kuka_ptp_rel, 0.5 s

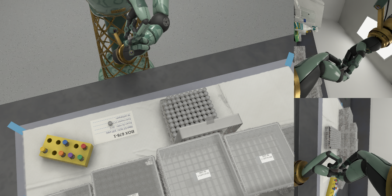R joints 150 -8 59 65 -70 -75 23, 454 -11 176, 26 -54 -80, 90 44 0, 1, tips 12 29 104, 13 49 105, 5 37 55. L joints 53 -9 120 66 -102 78 29, 476 -15 181, 42 -37 83, -33 -91 -24, 0, tips 15 -36 102, 15 -35 56, 5 -34 51. Torso joints 573. Camera 891 -72 705, -43 10 -90, 26 97 -2

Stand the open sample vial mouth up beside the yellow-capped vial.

R: PTP_REL {A1 0.08, A2 -0.35, A3 0.13, A4 -0.49, A5 0.21, A6 -0.28, A7 -0.15}
R: SET_thumb({thumb_x 0.2, thumb_y -0.9, thumb_z -0.3})
